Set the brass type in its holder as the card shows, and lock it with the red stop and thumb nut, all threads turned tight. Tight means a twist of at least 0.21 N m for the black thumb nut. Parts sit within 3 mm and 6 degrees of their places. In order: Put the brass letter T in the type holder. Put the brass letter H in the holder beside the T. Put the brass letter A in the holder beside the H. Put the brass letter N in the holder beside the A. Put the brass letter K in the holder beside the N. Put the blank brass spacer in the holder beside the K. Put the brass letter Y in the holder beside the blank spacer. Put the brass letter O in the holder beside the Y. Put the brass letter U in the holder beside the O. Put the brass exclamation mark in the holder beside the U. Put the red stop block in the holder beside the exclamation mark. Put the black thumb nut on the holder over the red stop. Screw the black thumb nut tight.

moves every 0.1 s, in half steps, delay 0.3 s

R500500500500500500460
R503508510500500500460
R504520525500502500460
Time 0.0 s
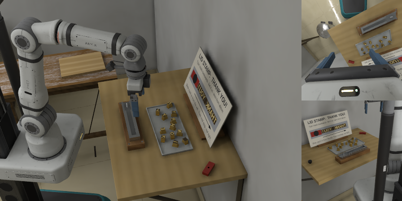C540 R476740529500600500513500599110e387680554

R510542551500502500460
R517564579500504500460
R521580597500506500460
R524584604500506500460
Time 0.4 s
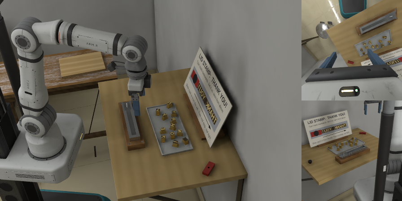C540 R477742532500600500514500599094e387680554

R522584605501506498460
R522584605501506498465
R522584605
R524584604500504500500
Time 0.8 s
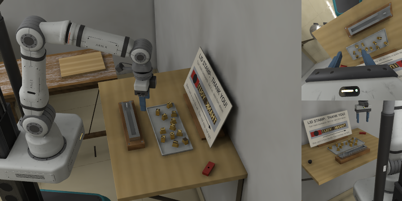C540 R481758552499600500517500598058e390680557

R524586604500506500500
R522588602503506500500
R520590596503506500500
R519588586
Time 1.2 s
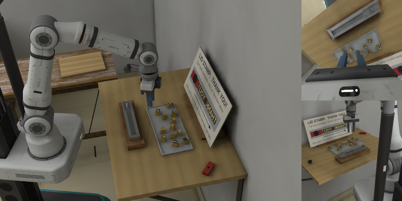C540 R486776573500600499521501598028e399682561

R515574568501504498500
R510554544
R505530521
R503512507
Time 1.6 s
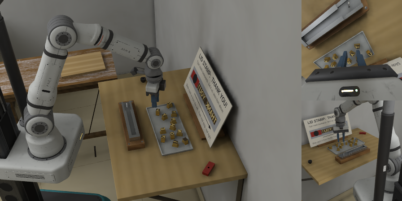C540 R489794592499600500524501597028e411687569

hold
hold
hold
hold
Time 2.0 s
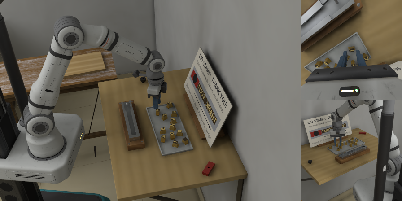C540 R490800596500600500525500597028e416690572

R504508498
R508518496500498500500
R507532497
R503538500
R500534500
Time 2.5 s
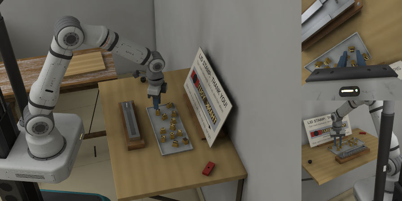C540 R491800596500600500525500597028e416690572

R500524500
R500512500
R500504500
hold
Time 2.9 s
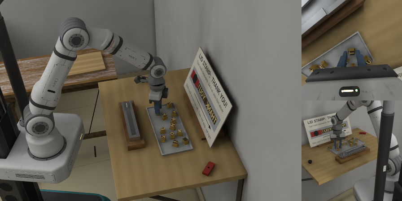C540 R491807596500600500524500597028e420692573

R500500500500500500472
hold
hold
hold
hold
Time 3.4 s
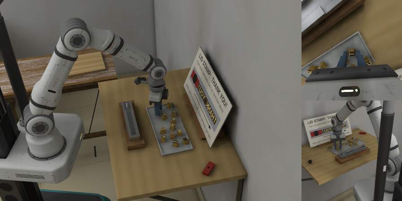C540 R492808596500600500524500597027e421693573

hold
R498482499
R498464499500496500500
R490444500500484500500
R480434500500466500500
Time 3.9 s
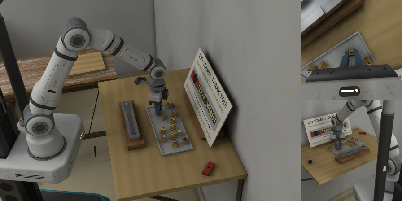C540 R491808596500600500524500597017e421693573

R463438500500436500500
R448452500499412502500
R440470501499398502500
R440478501500394500500
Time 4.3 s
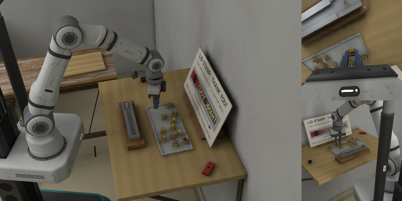C540 R489797596500600500508500600017e415689572

R438486500500394500500
R438490500500394500500
R440496501499392502500
R441500499499394502500
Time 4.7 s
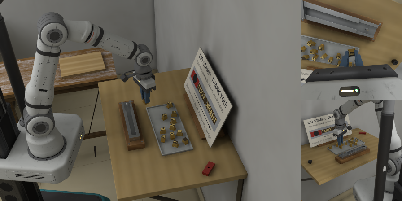C540 R477791595500600500440500580017e403684569

R446504500500404500500
R453504500500420500500
R467504501500442500500
R480506500500464500500
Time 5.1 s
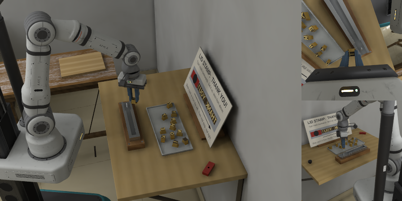C540 R464790595500600500402500518017e393681566

R490504500500482500500
hold
hold
hold
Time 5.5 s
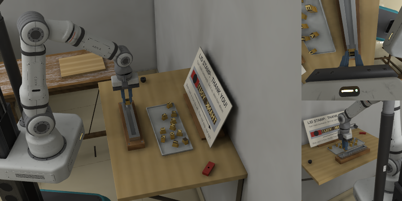C540 R458792595500600500402500481017e388680565

R500514500500502500500
R498528499
R498534499
R498526499
R498520499
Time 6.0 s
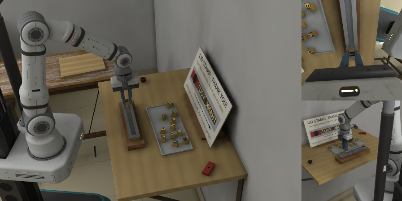C540 R458793595500600500402500480017e388680565

R500516500
R501510498
R502504494
R503502482
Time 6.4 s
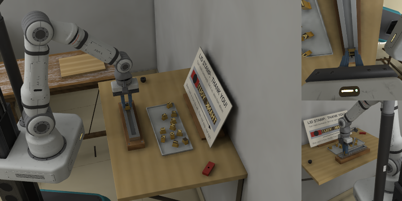C540 R458799595500600500402500480017e391681566

R504502474
R506500472
R505500476500500500511
R503500485
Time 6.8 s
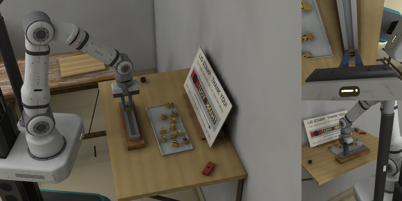C540 R458800593500600500402500480017e392681566

hold
R500500500
hold
hold
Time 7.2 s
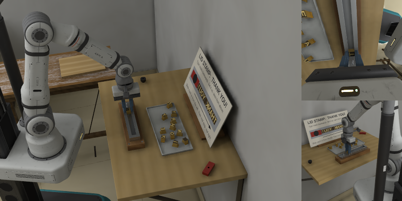C540 R459800589500600501402500481023e392681565

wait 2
R503482500
R511468495500504500500
R539466484500518500500
R571478470500534500500
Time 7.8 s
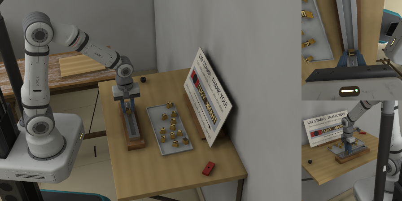C540 R459800589500600500402500480028e392681565

R602494458499546502500
R614506452499552502500
R621516449498554499500
R618524450500554497500
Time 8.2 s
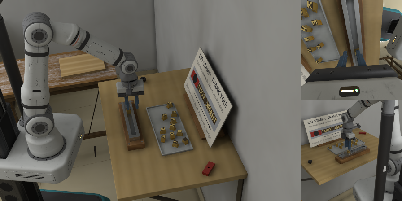C540 R467794586500600501400500492028e394681564

R609530455500548497500
R594534462500542500500
R567530472500530500500
R540524482498518499500
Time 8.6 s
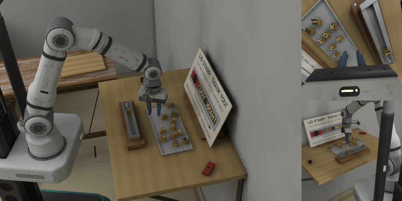C540 R490796577500600500404500529028e413688564

R517512493500508497500
hold
hold
R497500500500500500500
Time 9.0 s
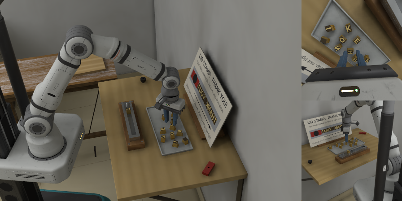C540 R505802570499600500413499550028e427695563

hold
hold
R500512500
R502524501
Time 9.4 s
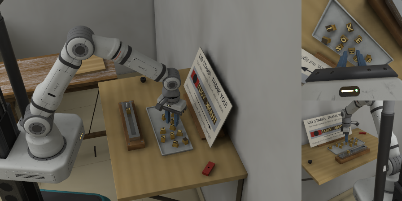C540 R506803570500600500414500551028e427695563

R502528501
R500520500
R498510499
R500504500
hold
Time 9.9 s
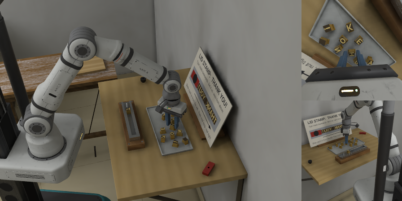C540 R506807570500600500414500551028e429697563

R500500500500500500472
hold
hold
hold
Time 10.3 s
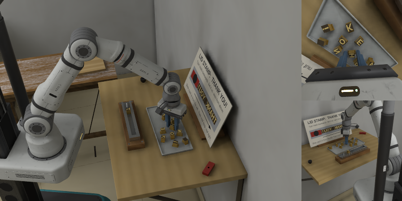C540 R506808570500600500414500551028e430697563

hold
hold
hold
hold
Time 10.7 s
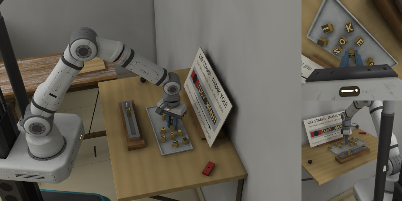C540 R506808570500600500414500551017e430697563

R500482500
R497464500500502500500
R488444506500516500500
R475438514500536500500
R454446526500566500500
R437458533500590500500
R426472538500604500500
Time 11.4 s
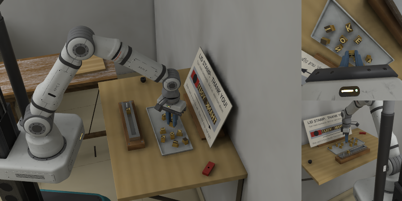C540 R505802571500600500416500555017e426695563

R425480539502608501500
R425486539502608501500
R425490539502608501500
R425494539500608500500
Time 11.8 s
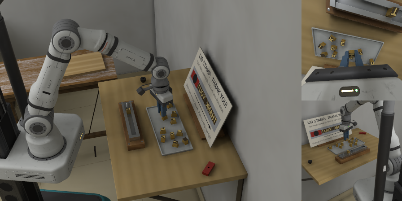C540 R494793577501600500459500591017e414688564

R426496540500608500500
R426498540502608501500
R427500539502606501500
R434504533502596501500
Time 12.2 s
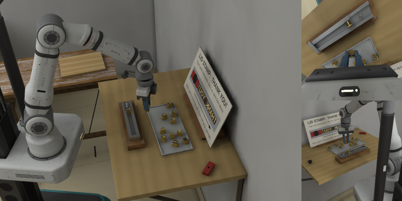C540 R478791585500600500534500594017e401683565

R446506527500580500500
R462506519500556500500
R476504512500536500500
R491502506502518501500
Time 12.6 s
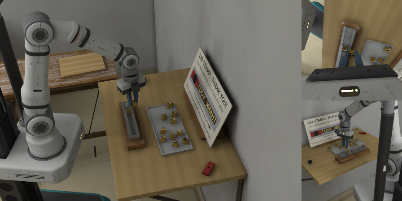C540 R463791592500600500588500547017e391681565

hold
hold
hold
R500510500
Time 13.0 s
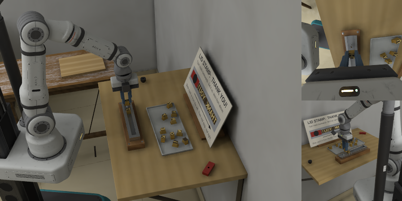C540 R458792595500600500598500520017e388680565

R500522500
R500528500
R500526500
R500520500
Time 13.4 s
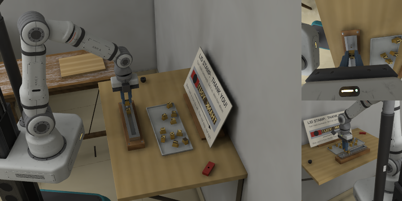C540 R458793595500600500598500519017e389680565

R500516500
R500510497
R500504493
R503502482
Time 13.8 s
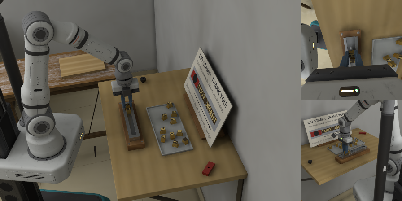C540 R458798595499600500598501519017e392681567

R504502474
R504502474
R505502476498500499511
R503500485
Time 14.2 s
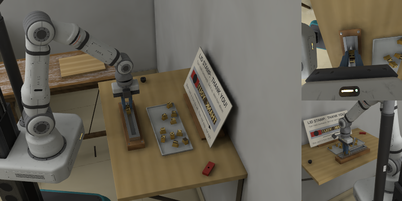C540 R458799594500600500598500519017e393681566

hold
hold
R500500500
hold
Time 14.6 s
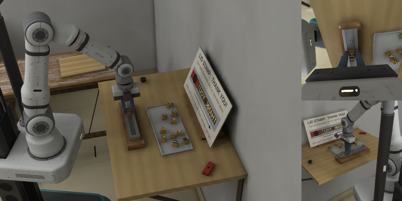C540 R459800589500600500598500519027e392681565

hold
R503482500
R511466498500496500500
R545466496500484500500
R584480494500472500500
R618500494500462500500
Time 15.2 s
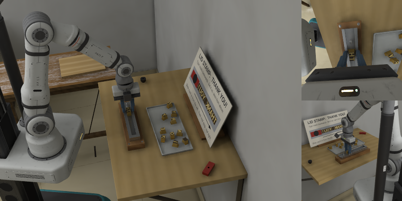C540 R459799589500600500598500519028e392681565

R627516491500458500500
R623530490500458500500
R609538493500462500500
R578536495500474500500
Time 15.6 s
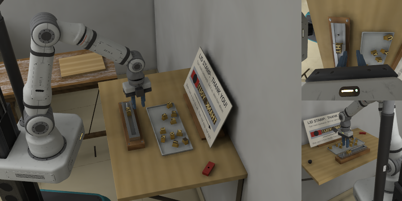C540 R474794588500600500593500536028e400683566

R547530497501484498500
R520516500
R507504500500498497500
R500500500498500499500
